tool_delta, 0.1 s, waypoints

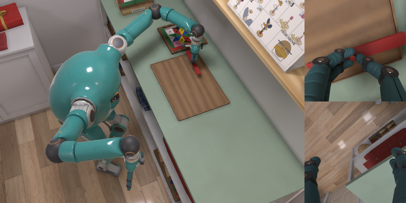R -92 1196 472, 0 100 0, 26 0 96, 126, tips 0 -75 146, 12 74 147, -12 74 147. L 238 1384 1268, -1 100 0, 10 0 100, 2, tips 0 9 146, 12 -9 147, -12 -11 147. Base. Camera 1443, -1 82 57, 100 1 0

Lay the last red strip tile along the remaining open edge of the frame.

R500500500 L507526484500500517498t500498499i500502500m500501500 B500500499
